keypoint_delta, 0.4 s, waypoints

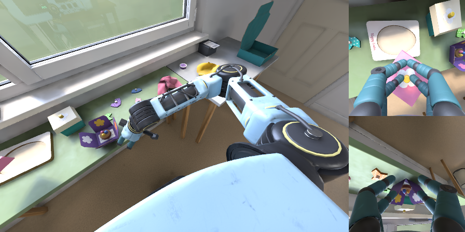R -195 455 211, -51 85 12, -22 0 -98, 44, tips 19 -30 131, 19 30 131, -19 30 131, -19 -30 131. L -601 356 79, 5 97 24, 88 -16 46, 0, tips 19 7 130, 19 -7 130, -19 -13 131, -19 14 131. Base. Camera 530, 0 82 57, 100 0 0

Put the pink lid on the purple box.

R500500500501500504499500495t500500500i500500499m500500500r500499500 L583508579551483515547488531t500498499i500503499m500504499r500496499 B500500500
